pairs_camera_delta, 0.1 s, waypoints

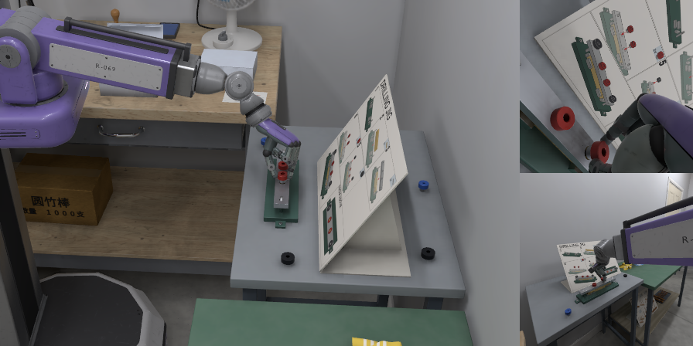R 53 1 1643, -5 98 19, 99 7 -9, 2, tips 16 32 122, 16 65 123, 7 33 70, -8 29 64, -17 31 57. Base. Camera 1844, 1 -82 -57

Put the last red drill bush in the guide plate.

position x=+0 y=+7 z=+4 grip=-2 thumb thumb_x=+1 thumb_y=+18 thumb_z=-6 index index_x=+3 index_y=-18 index_z=-5 middle middle_x=+0 middle_y=+0 middle_z=+0 ring ring_x=+0 ring_y=+0 ring_z=-1 little little_x=+1 little_y=-1 little_z=+1
